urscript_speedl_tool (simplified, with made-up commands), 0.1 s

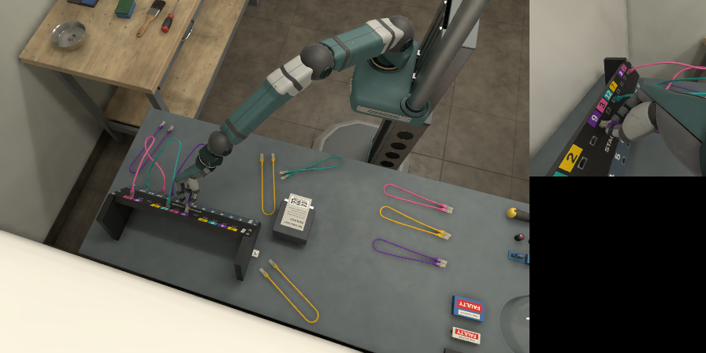R -304 1105 367, -6 70 -71, -95 18 26, 2, tips 16 35 125, 16 58 126, 7 45 64. Base. Camera 2090, -5 93 38, 100 5 0

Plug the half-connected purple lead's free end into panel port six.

speedl(in_tool([-0.004, 0.006, 0.005, 0.00, 0.00, 0.00]), a=5)
rq_move(255)
set_thumb([0.000, 0.000, 0.000])
set_index([0.000, 0.000, 0.000])
set_middle([0.000, 0.000, 0.000])
set_base([0.000, 0.000, 0.00])
